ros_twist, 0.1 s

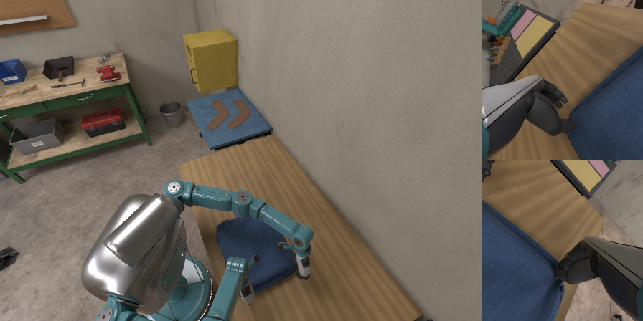R 480 -32 862, -19 28 -94, 54 -77 -34, 0, tips 15 41 125, 21 49 125, 4 47 125. L 681 96 876, -17 24 -95, -55 78 30, 39, tips 15 -20 125, 22 -75 126, 4 -74 126. Base. Camera 527 -250 1924, -15 65 -75, 98 20 -2

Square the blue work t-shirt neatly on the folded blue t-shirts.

right_twist: {linear: {x: 0.000, y: 0.000, z: 0.000}, angular: {x: 0.00, y: 0.00, z: 0.00}}
right_gripper: {position: 0.000}
right_thumb: {thumb_x: 0.000, thumb_y: 0.000, thumb_z: 0.000}
right_index: {index_x: 0.000, index_y: 0.000, index_z: 0.000}
right_middle: {middle_x: 0.000, middle_y: 0.000, middle_z: 0.000}
left_twist: {linear: {x: 0.001, y: -0.011, z: 0.026}, angular: {x: -0.12, y: -0.07, z: 0.01}}
left_gripper: {position: 0.044}
left_thumb: {thumb_x: 0.000, thumb_y: 0.000, thumb_z: 0.000}
left_index: {index_x: 0.000, index_y: 0.000, index_z: 0.000}
left_middle: {middle_x: 0.000, middle_y: 0.000, middle_z: 0.000}
cmd_vel: {linear: {x: 0.000, y: 0.000}, angular: {z: 0.00}}
